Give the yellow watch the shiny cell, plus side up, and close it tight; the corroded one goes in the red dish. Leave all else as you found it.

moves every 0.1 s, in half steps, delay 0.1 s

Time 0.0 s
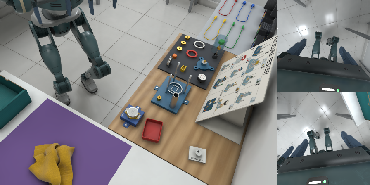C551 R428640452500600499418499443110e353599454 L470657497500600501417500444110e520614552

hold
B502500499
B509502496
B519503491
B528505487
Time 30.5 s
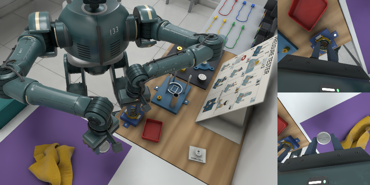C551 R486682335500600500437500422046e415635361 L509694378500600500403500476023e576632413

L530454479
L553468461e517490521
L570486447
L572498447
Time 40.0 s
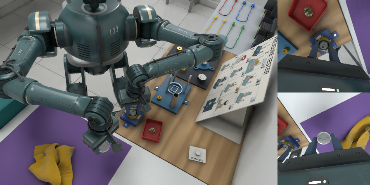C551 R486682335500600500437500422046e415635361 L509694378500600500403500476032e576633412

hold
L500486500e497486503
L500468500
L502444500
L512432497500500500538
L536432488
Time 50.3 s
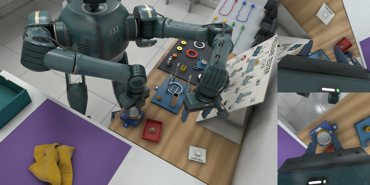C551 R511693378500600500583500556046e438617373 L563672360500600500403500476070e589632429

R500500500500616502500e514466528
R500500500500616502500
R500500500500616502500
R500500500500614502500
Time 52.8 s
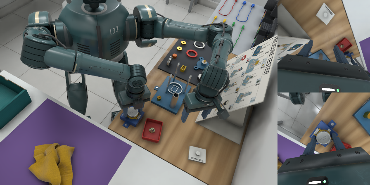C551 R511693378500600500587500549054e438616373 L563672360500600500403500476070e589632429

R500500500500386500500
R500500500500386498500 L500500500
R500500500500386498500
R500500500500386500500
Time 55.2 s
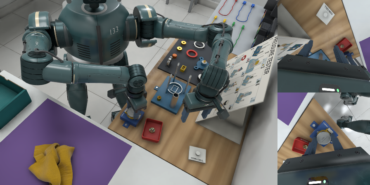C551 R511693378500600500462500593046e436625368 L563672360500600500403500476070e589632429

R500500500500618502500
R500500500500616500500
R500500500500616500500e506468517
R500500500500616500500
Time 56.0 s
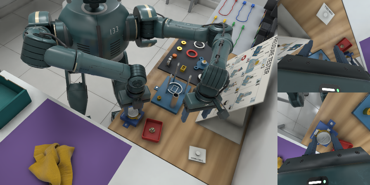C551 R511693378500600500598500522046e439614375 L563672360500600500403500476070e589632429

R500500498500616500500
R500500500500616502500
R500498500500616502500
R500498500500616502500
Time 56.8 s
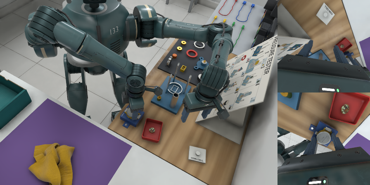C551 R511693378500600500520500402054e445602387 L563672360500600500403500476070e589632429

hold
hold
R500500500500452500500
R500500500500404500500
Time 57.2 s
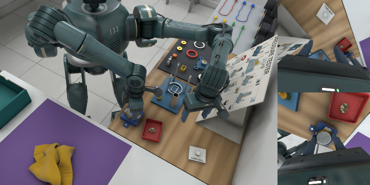C551 R511693378500600500522500403054e445602388 L563672360500600500403500476070e589632429

R500500500500386500500
R500500500500384498500
R500500500500384498500
R500502498500384498500
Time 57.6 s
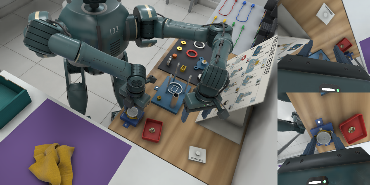C551 R511693378500600500588500452054e441608380 L563672360500600500403500476070e589632429

R500502500500384500500
R500500500500384500500
R500500500500384498500e492526481
R500500500500384498500
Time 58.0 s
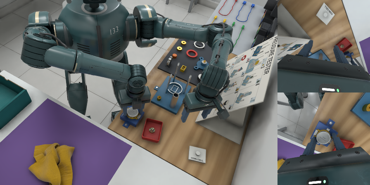C551 R511693378500600500593500536054e439615374 L563672360500600500403500476070e589632429

R500500500500384498500
R500500500500384500500
R500502500500386500500
R500502500500386498500
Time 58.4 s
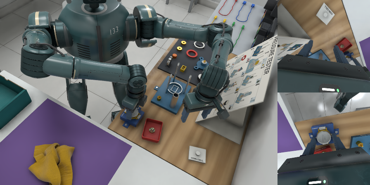C551 R511693378500600500533500594054e437621370 L563672360500600500403500476070e589632429

R500500500500384498500e496520491
R500500500500384500500
R500500500500384500500
R500500500500384500500
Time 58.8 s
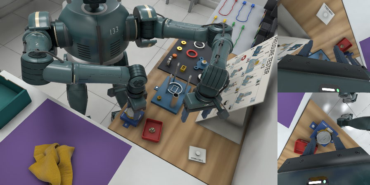C551 R511693378500600500459500591054e436626368 L563672360500600500403500476070e589632429

R500500500500384498500
R500500500500384498500
R500500500500384500500e499514496
R500502500500392500483
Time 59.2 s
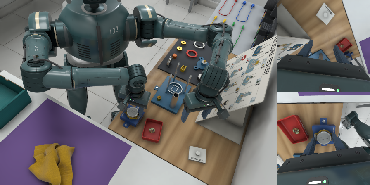C551 R511693378500600500404500528054e436632366 L563672360500600500403500476070e589632429

R500500500500432500500
hold
hold
R500500500500508500500
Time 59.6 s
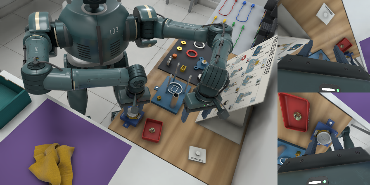C551 R511693378500600500403500477046e436633365 L563672360500600500403500476070e589632429

R500500500500548500500
R500500500500592500500
R500500500500612500500
R500500500500614502500e504476507
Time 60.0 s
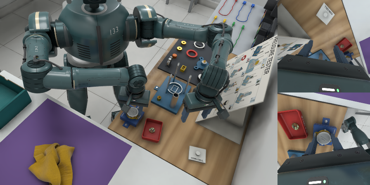C551 R511693378500600500403500522046e436632366 L563672360500600500403500476070e589632429

R500500500500614502500
R500500500500616500500
R500500500500616500500
R500500502500616500500
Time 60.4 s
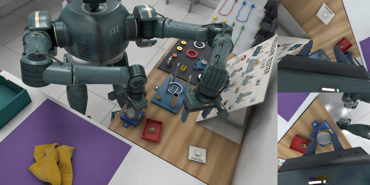C551 R511693378500600500453500588046e436627367 L563672360500600500403500476070e589632429

R500500500500616502500e505470515
R500500500500616502500
R500500500500616502500
R500500500500616500500
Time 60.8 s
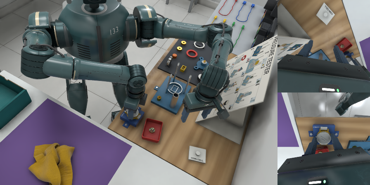C551 R511693378500600500527500596046e437622370 L563672360500600500403500476070e589632429

R500500500500616500500
R500500500500616502500
R500498500500616502500
R500498500500616502500e512464526
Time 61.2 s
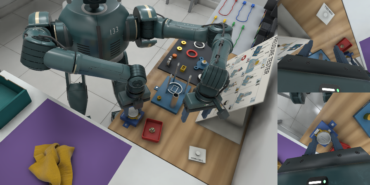C551 R511693378500600500595500532046e438616373 L563672360500600500403500476070e589632429

R500500500500616502500
R500500500498616500500
R500498500498616500500
R500498500500616502500
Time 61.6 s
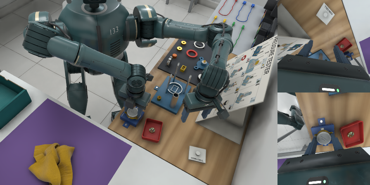C551 R511693378500600499586499449046e441609379 L563672360500600500403500476070e589632429

R500498500502616502500
R500498500500608502510
R498500498500570502507
R500500500500528500500
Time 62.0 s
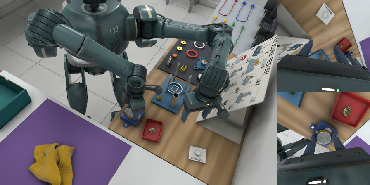C551 R511693378500600500531500405052e444603386 L563672360500600500403500476070e589632429

hold
hold
R500500500
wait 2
R500482500
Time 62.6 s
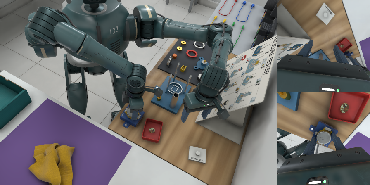C551 R511693378500600500519500402054e445602387 L563672360500600500403500476070e589632429

R500462500500500500526
R500440500
R496426499
R484416500
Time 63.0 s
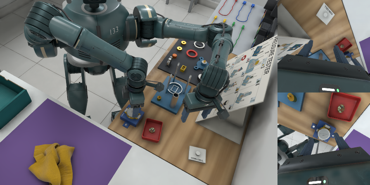C551 R511684378500600500519500402072e442600388 L563672360500600500403500476070e589632429

R467412499
R449428499
R436452500
R441470501
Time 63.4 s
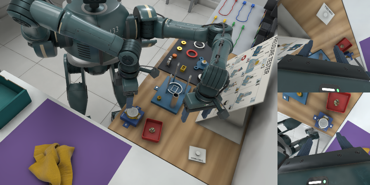C551 R502667378500600500519500402080e432592392 L563672360500600500403500476070e589632429

R457478499
R477490499
R492498500
hold
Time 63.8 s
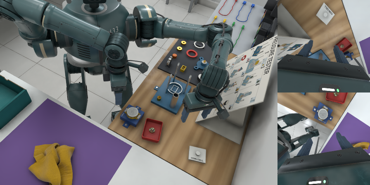C551 R494663378500600500519500402080e422589393 L563672360500600500403500476070e589632429

hold
hold
hold
hold
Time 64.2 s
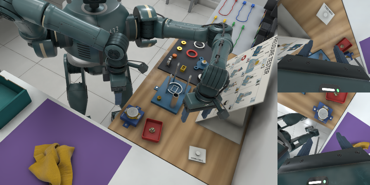C551 R494663378500600500519500402080e422589393 L563672360500600500403500476070e589632429

hold
hold
hold
hold
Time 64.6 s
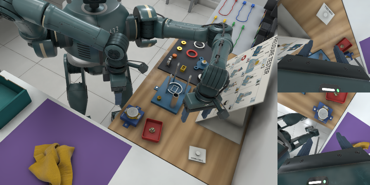C551 R494663378500600500519500402080e422589393 L563672360500600500403500476070e589632429

done
